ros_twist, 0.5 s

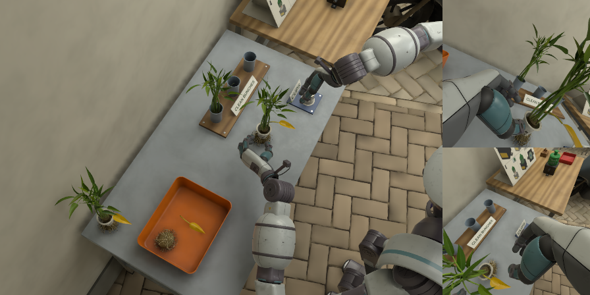R 660 -215 256, 24 52 -82, 30 -84 -45, 29, tips 22 34 152, 30 83 154, 6 85 154. L 718 -21 117, 28 -84 -47, -95 -32 -1, 42, tips 21 -27 153, 34 -89 155, 9 -89 154. Base. Camera 426 689 1598, 24 -37 -90, -82 -57 2

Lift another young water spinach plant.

right_twist: {linear: {x: -0.001, y: 0.001, z: 0.001}, angular: {x: 0.00, y: 0.00, z: 0.00}}
right_gripper: {position: 0.032}
right_thumb: {thumb_x: 0.000, thumb_y: -0.006, thumb_z: 0.001}
right_index: {index_x: 0.000, index_y: 0.004, index_z: 0.001}
right_middle: {middle_x: 0.000, middle_y: -0.002, middle_z: 0.000}
left_twist: {linear: {x: 0.021, y: -0.071, z: -0.002}, angular: {x: 0.00, y: 0.01, z: 0.01}}
left_gripper: {position: 0.042}
left_thumb: {thumb_x: 0.000, thumb_y: 0.000, thumb_z: 0.000}
left_index: {index_x: 0.000, index_y: 0.000, index_z: 0.000}
left_middle: {middle_x: 0.000, middle_y: 0.000, middle_z: 0.000}
cmd_vel: {linear: {x: 0.000, y: 0.000}, angular: {z: 0.000}}
